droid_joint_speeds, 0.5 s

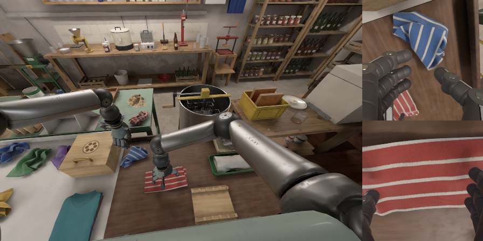R joints 72 1 -110 88 -69 -18 85, 392 56 40, 0 0 -100, -3 100 0, 121, tips 0 -70 145, 23 68 147, 0 68 147, -23 68 147. L joints 95 40 -112 90 -72 5 -60, 561 264 184, -1 0 -100, 94 -34 -1, 30, tips 0 25 145, 23 -23 147, 0 -23 147, -23 -23 147. Torso joints 856. Base. Camera 136 -7 783, 68 -8 -73, -11 -99 0

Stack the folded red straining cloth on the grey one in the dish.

[-0.04, -0.01, -0.03, -0.05, 0.04, -0.02, -0.04, 0.05, 0.000, 0.000, 0.000, 0.000, 0.000, 0.000, 0.000, 0.000, 0.000, 0.000, 0.000, 0.000, 0.00, 0.00, 0.00, 0.00, 0.00, 0.00, 0.00, 0.76, 0.000, 0.000, 0.000, 0.000, 0.000, 0.000, 0.000, 0.000, 0.000, 0.000, 0.000, 0.000, 0.000, 0.000, 0.000, 0.000]
